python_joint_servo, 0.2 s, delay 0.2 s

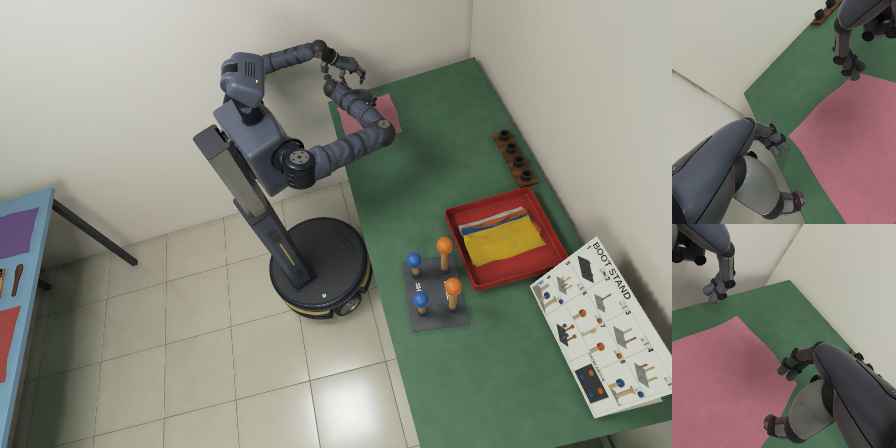R joints 75 4 -88 99 37 -100 97, 500 78 128, 3 -1 -100, 99 -14 3, 53, tips 15 13 125, 24 81 126, 7 81 126, -10 40 66, -21 39 60. L joints 50 57 -51 103 67 -60 4, 565 245 128, 3 -1 -100, -83 56 -3, 53, tips 15 -13 125, 23 -80 125, 6 -81 126, -10 -40 66, -21 -39 60. Torso joints 696. Base. Camera -145 -1153 1489, 14 52 -84, 80 -56 -21
right.servo_j([1.307, 0.077, -1.541, 1.722, 0.644, -1.742, 1.699])
right.gripper.move(0.053)
right.move_thumb(0.015, 0.013, 0.125)
right.move_index(0.024, 0.081, 0.126)
right.move_middle(0.007, 0.081, 0.126)
right.move_ring(-0.010, 0.040, 0.066)
right.move_little(-0.021, 0.039, 0.060)
left.servo_j([0.872, 0.988, -0.885, 1.805, 1.174, -1.049, 0.076])
left.gripper.move(0.053)
left.move_thumb(0.015, -0.013, 0.125)
left.move_index(0.023, -0.080, 0.125)
left.move_middle(0.006, -0.081, 0.126)
left.move_ring(-0.010, -0.040, 0.066)
left.move_little(-0.021, -0.039, 0.060)
torso.move(0.696)
base.move(0.000, 0.000, 0.000)

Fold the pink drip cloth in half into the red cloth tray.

right.servo_j([1.237, 0.148, -1.585, 1.726, 0.588, -1.690, 1.736])
right.move_index(0.024, 0.080, 0.126)
right.move_middle(0.006, 0.081, 0.126)
right.move_ring(-0.010, 0.040, 0.065)
left.servo_j([0.845, 0.876, -0.935, 1.717, 1.102, -1.009, 0.057])
left.gripper.move(0.052)
left.move_index(0.023, -0.081, 0.125)
left.move_middle(0.006, -0.080, 0.126)
left.move_ring(-0.010, -0.040, 0.065)
left.move_little(-0.021, -0.039, 0.059)
